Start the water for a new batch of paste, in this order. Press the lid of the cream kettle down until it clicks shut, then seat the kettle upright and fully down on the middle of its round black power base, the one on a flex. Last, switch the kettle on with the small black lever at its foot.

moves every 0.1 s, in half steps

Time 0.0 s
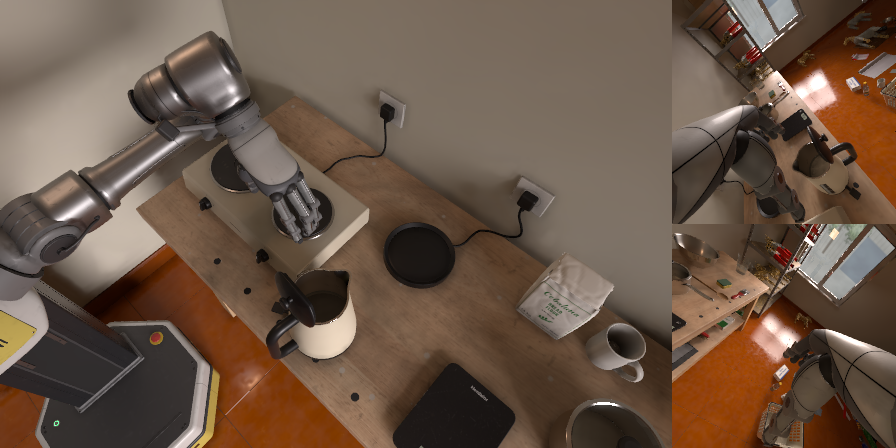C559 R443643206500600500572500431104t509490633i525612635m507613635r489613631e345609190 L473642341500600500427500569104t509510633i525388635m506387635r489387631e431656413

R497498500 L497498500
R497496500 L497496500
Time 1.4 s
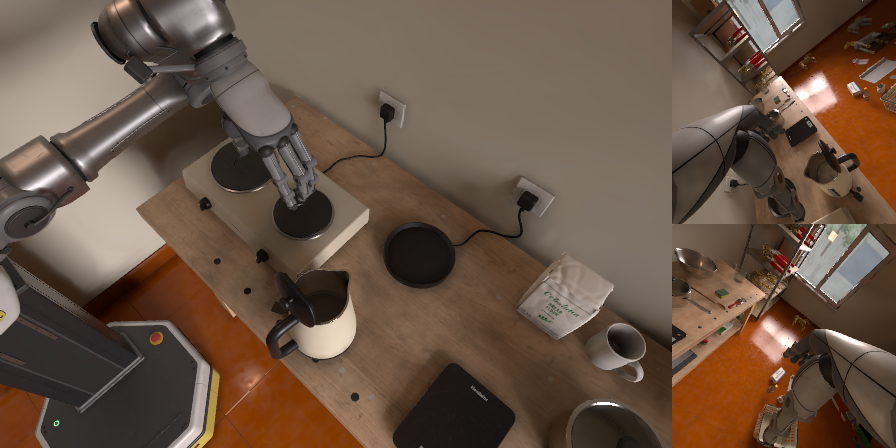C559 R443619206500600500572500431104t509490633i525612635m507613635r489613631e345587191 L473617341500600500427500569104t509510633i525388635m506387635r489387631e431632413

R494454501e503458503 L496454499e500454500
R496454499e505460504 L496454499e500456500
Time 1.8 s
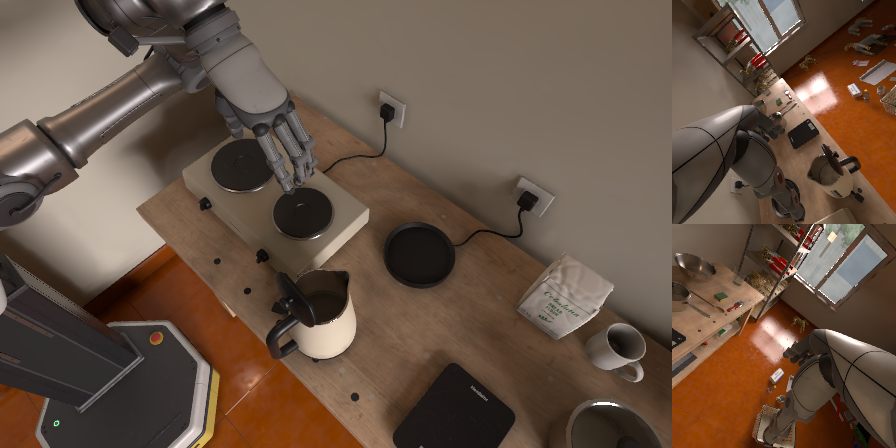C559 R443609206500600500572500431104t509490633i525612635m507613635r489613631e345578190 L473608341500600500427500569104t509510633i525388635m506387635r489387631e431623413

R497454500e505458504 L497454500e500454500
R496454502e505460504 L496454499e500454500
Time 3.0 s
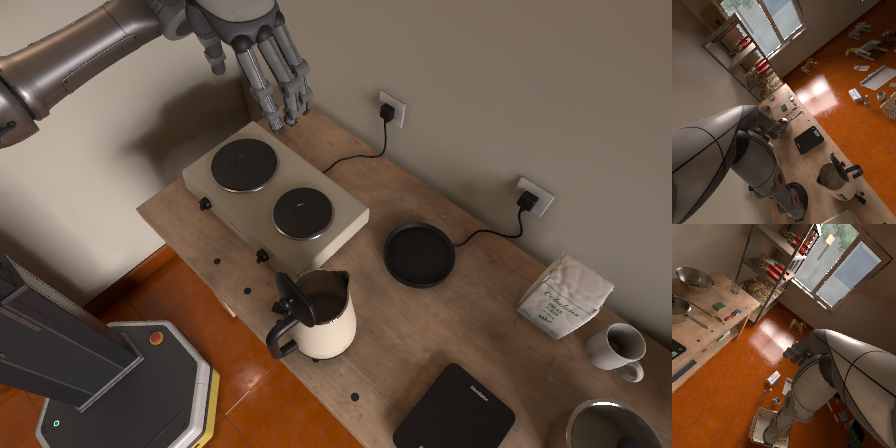C559 R443582206500600500572500431104t509490633i525612635m507613635r489613631e345550190 L473580341500600500427500569104t509510633i525388635m506387635r489387631e431596413

R496460499e504462501 L494460501e500460500
R494468501e506466499 L494468501e497468503
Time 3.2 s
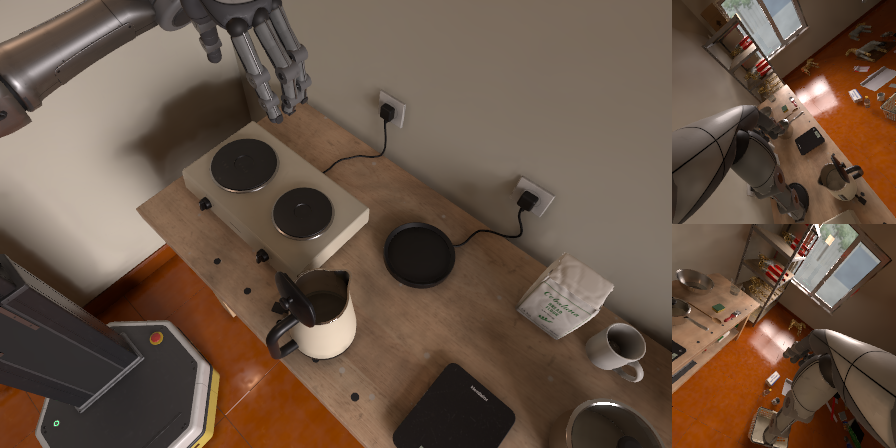C559 R443578206500600500572500431104t509490633i525612635m507613635r489613631e345545190 L473577341500600500427500569104t509510633i525388635m506387635r489387631e431591413

R494480501e506478499 L497478500e499476502
R497488500e506490502 L497488500
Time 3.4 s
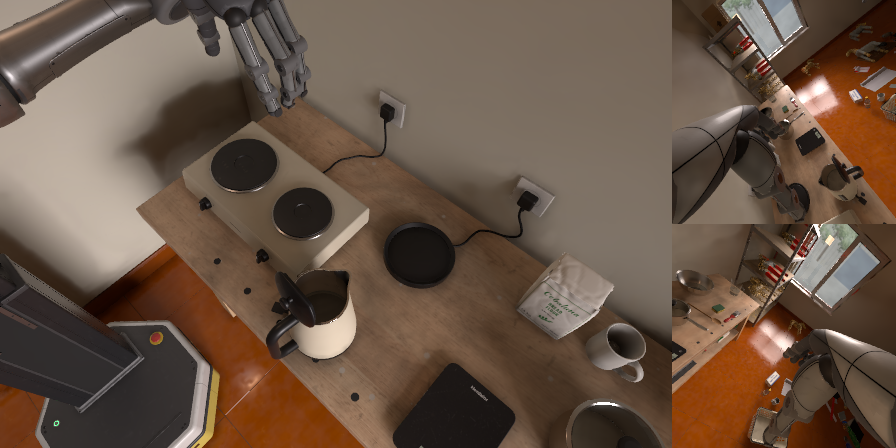C559 R443576206500600500572500431104t509490633i525612635m507613635r489613631e345542190 L473575341500600500427500569104t509510633i525388635m506387635r489387631e431589413

hold
hold
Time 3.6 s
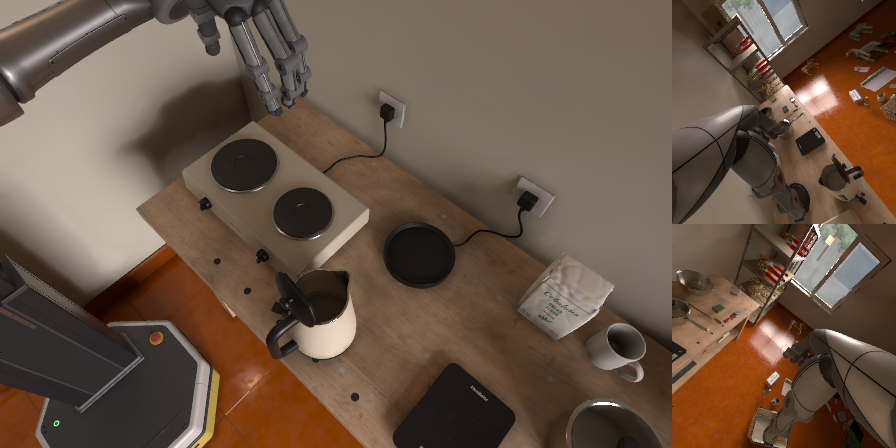C559 R443576206500600500572500431104t509490633i525612635m507613635r489613631e345542190 L473575341500600500427500569104t509510633i525388635m506387635r489387631e431589413

hold
hold
hold
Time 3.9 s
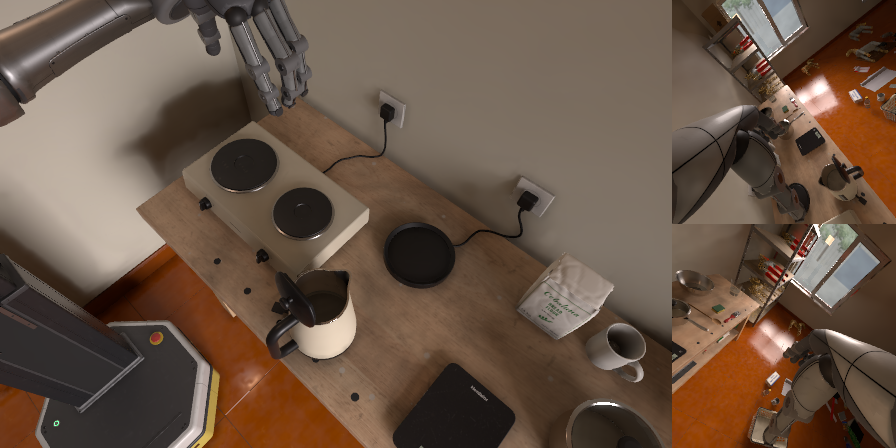C559 R444576206500600500572500431104t509490633i525612635m507613635r489613631e345542190 L473575341500600500427500569104t509510633i525388635m506387635r489387631e431589413

L494498498
L498502490
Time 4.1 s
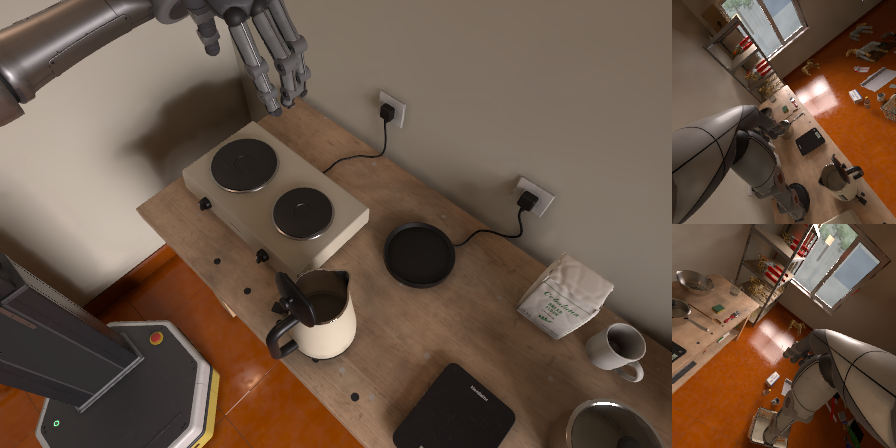C559 R443576206500600500572500431104t509490633i525612635m507613635r489613631e345542190 L473575340500600500427500569104t509510633i525388635m506387635r489387631e431589413

L502510476496504502500
R496498499 L506520461493506502500
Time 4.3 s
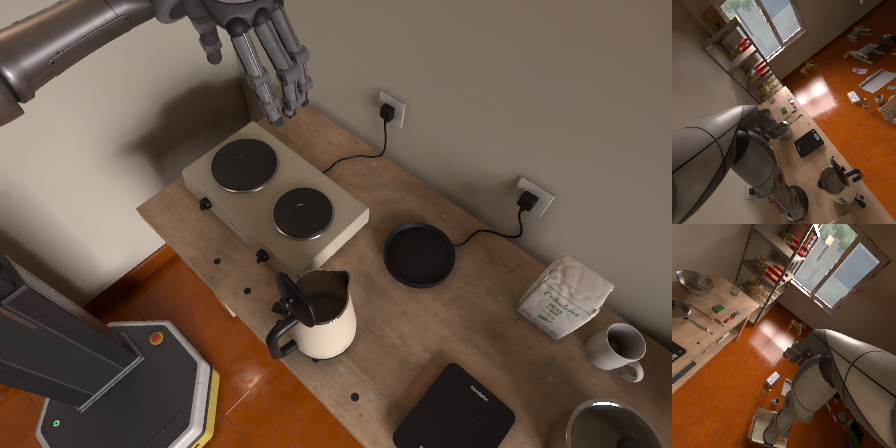C559 R443576206500600500572500431104t509490633i525612635m507613635r489613631e345542190 L473576338499600499428500570104t509510633i525388635m506387635r489387631e431588413

L507532447491506505500
L508542432489508507500
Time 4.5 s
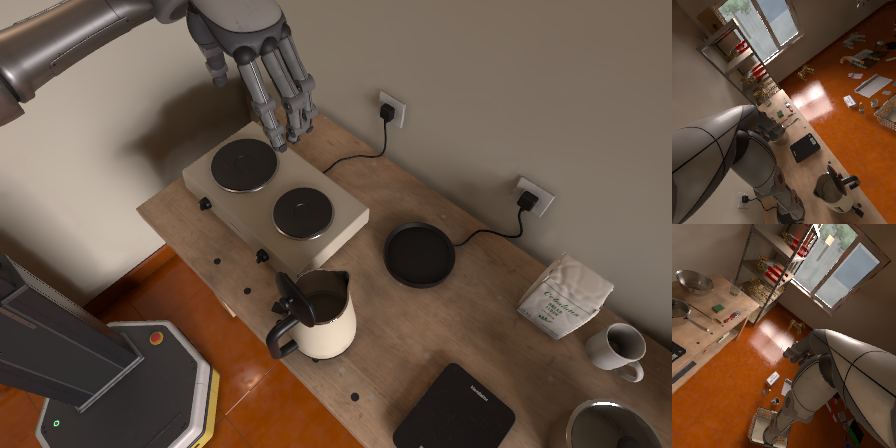C559 R443576206500600500572500431104t509490633i525612635m507613635r489613631e345542190 L475581331496600495430501572104t509510633i525388635m506387635r489387631e432588413

L505552420485510509500
L503564410481510511500
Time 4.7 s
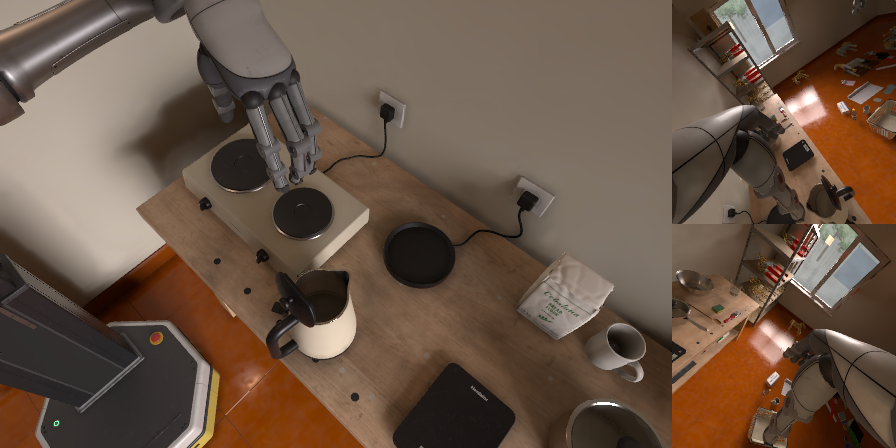C559 R443576206500600500572500431104t509490633i525612635m507613635r489613631e345542190 L476587322493599491433502574104t509510633i525388635m506387635r489387631e432588412

L498576406477510512500e506500492
L492588404475510516500e505500494
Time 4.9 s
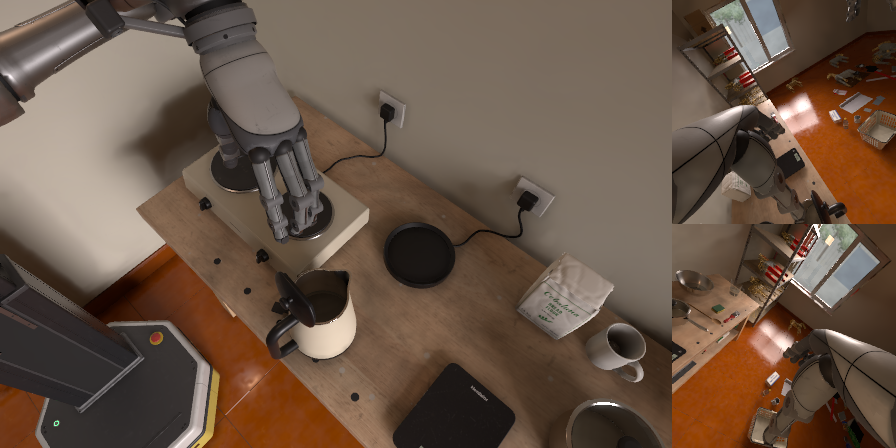C559 R443576206500600500572500431104t509490633i525612635m507613635r489613631e345542190 L476593314489598486435503576104t509510633i525388635m506387635r489387631e433588411

L484598405472508519500e505504494
L474606407470508522500e507510495
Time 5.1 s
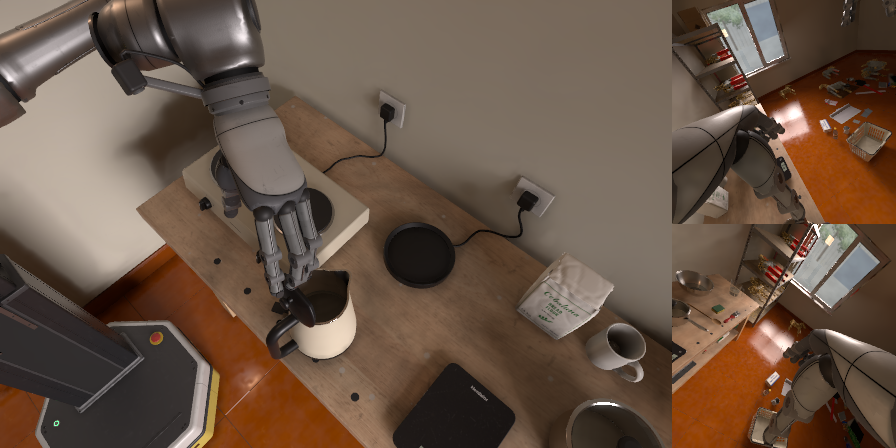C559 R443576206500600500572500431104t509490633i525612635m507613635r489613631e345542190 L474606301479595476438506578104t509510633i525388635m506387635r489387631e433587411

L465612416469506526500e507506495
L456612427466502529500e504508498
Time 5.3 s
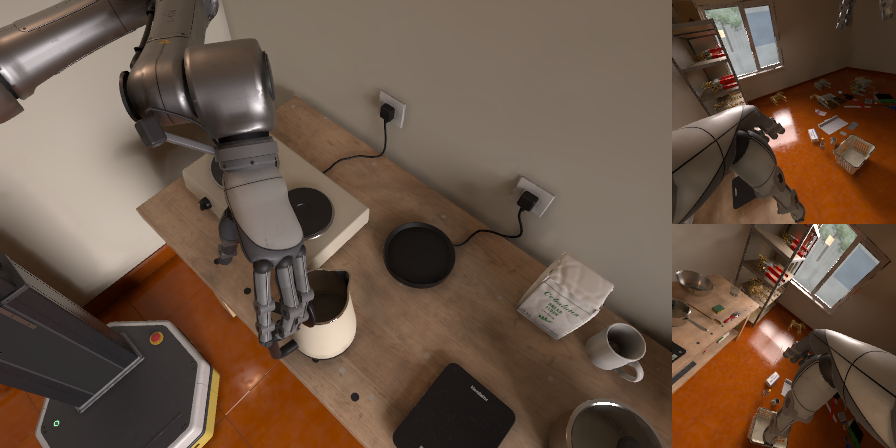C559 R443576206500600500572500431104t509490633i525612635m507613635r489613631e345541190 L470618292469589467439508579104t509510633i525388635m506387635r489387631e434587410

L448614440465498531500e504508495
L443608456464494532500e503508497
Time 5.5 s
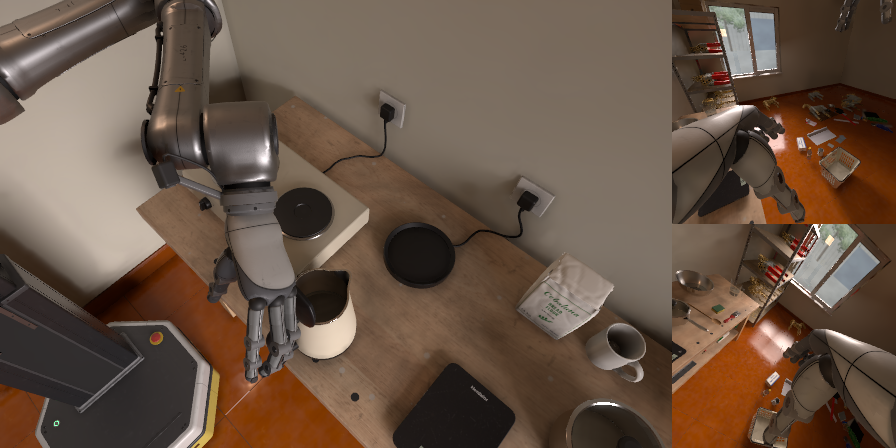C559 R443576206500600500572500431104t509490633i525612635m507613635r489613631e345542190 L465630286460580456437511577104t509510633i525388635m506387635r489387631e435588410

L440604472466490536500e502510501
L439594490466484536500e503508497
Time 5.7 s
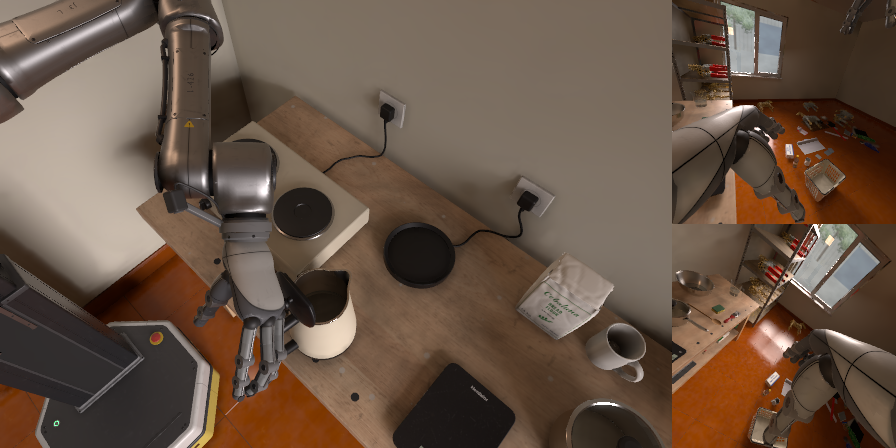C559 R443576206500600500572500431104t509490633i525612635m507613635r489613631e345542190 L458640283452568445433511573104t509510633i525388635m506387635r489387631e435588410

L439588505466480536500e502508501
L442576520468478536500e502508501
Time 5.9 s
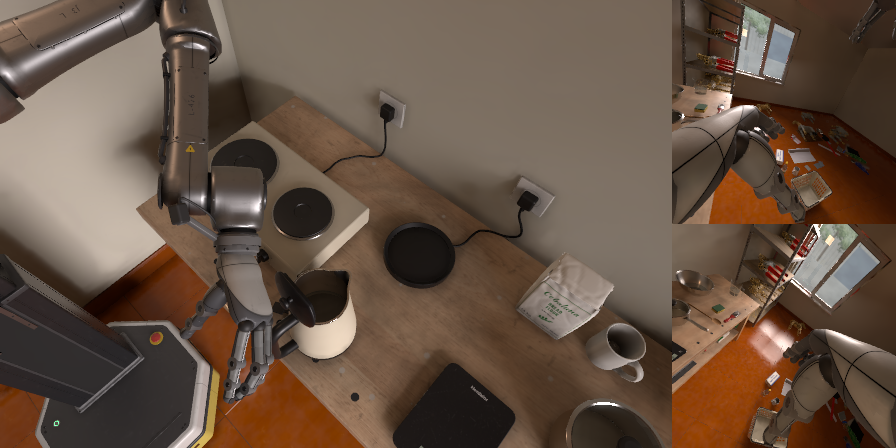C559 R443576206500600500572500431104t509490633i525612635m507613635r489613631e345542190 L452648283448554434426511567104t509510633i525388635m506387635r489387631e434588410

L448564533472474534500e497508503
L453556542474472533500e497512503
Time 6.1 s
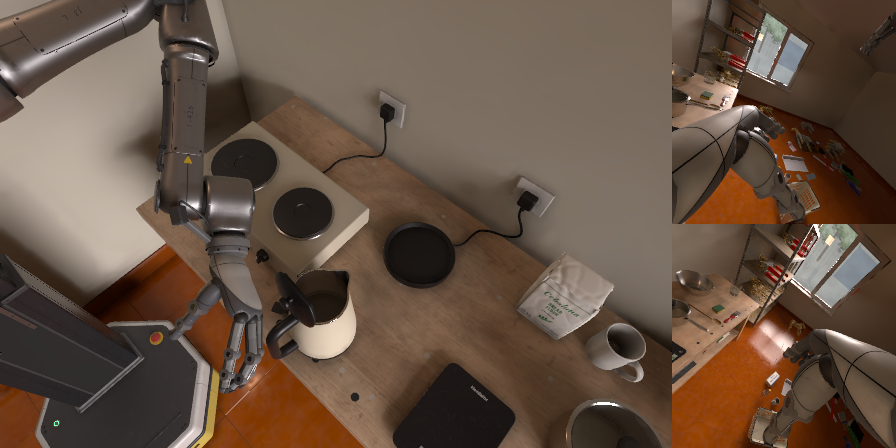C559 R443576206500600500572500431104t509490633i525612635m507613635r489613631e345542190 L448654287449541424419508558104t509510633i525388635m506387635r489387631e434588410

L459548551476470530500e496510505
L466538558479470527500e499504502
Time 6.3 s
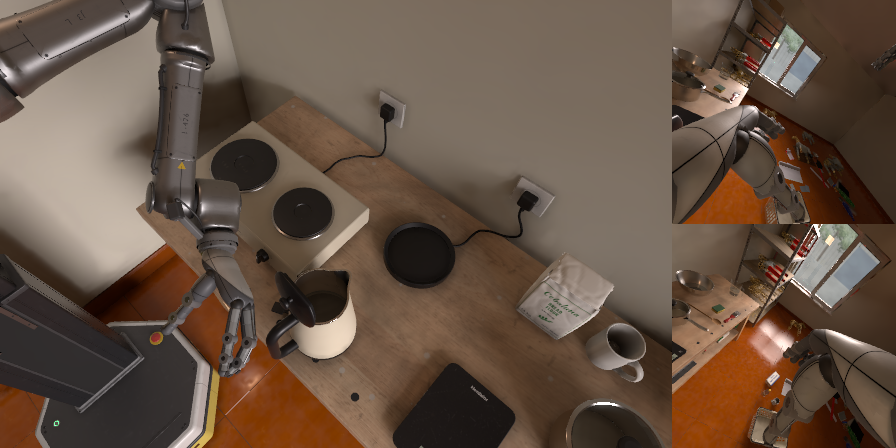C559 R443576206500600500572500431104t509490633i525612635m507613635r489613631e345542190 L444659292455529415412503548104t509510633i525388635m506387635r489387631e434589411

L471530561481470523500e496504505
L476522562484472520500e495502506
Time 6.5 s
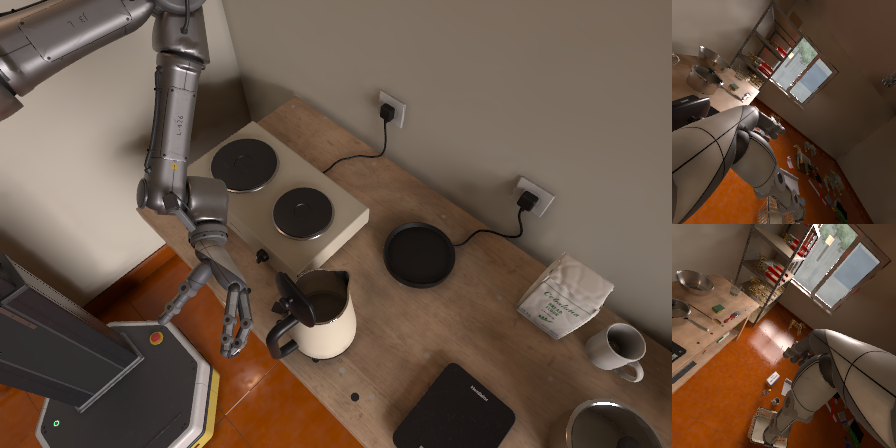C559 R443576206500600500572500431104t509490633i525612635m507613635r489613631e345542190 L442661299463519409407499538104t509510633i525388635m506387635r489387631e433588411

L480518561487474516500e495500506
L483514556490476512500e497500503
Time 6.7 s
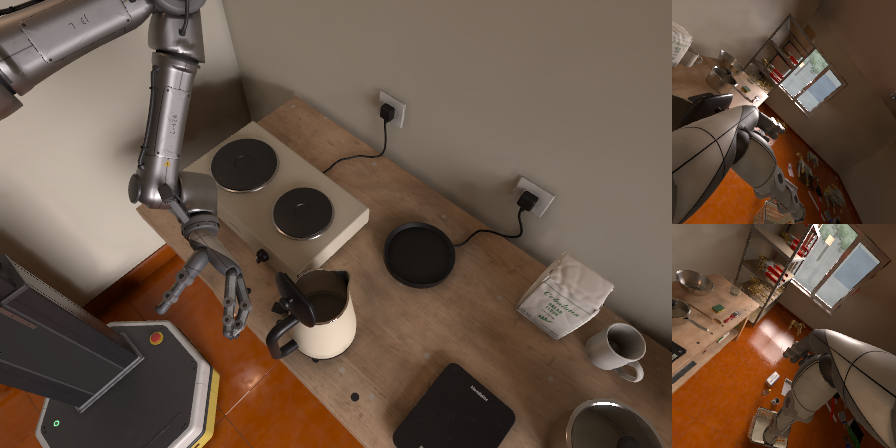C559 R443576206500600500572500431104t509490633i525612635m507613635r489613631e345542190 L441663305471514405404495529104t509510633i525388635m506387635r489387631e433588412

L486508550491478511500e499500502
L489504540494482508500e499500502
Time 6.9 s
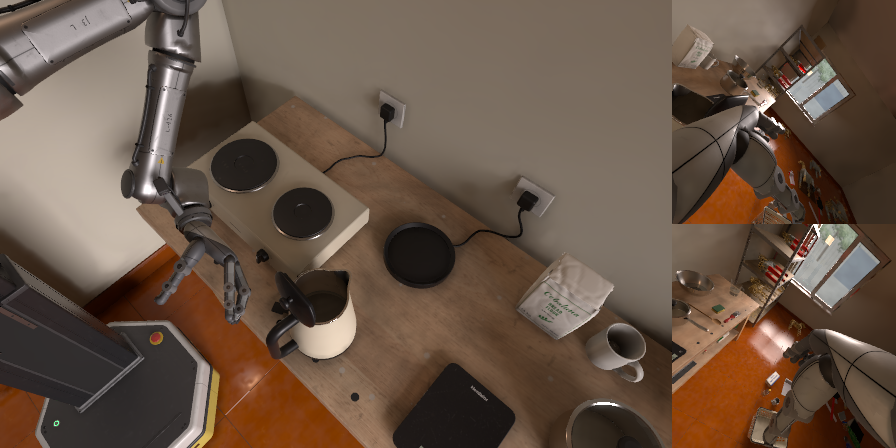C559 R443576206500600500572500431104t509490633i525612635m507613635r489613631e345542190 L440664310478510403403492521104t509510633i525388635m506387635r489387631e432588412

L490502528495488506500e499502502
L493500518497494503500e498504499
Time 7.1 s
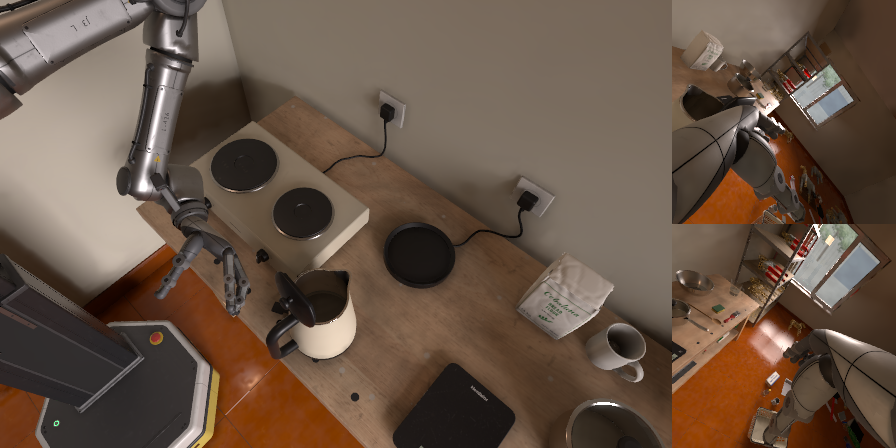C559 R443576206500600500572500431104t509490633i525612635m507613635r489613631e345542190 L439664312481509402402491518104t509510633i525388635m506387635r489387631e432588412

Le499500502
L497498500
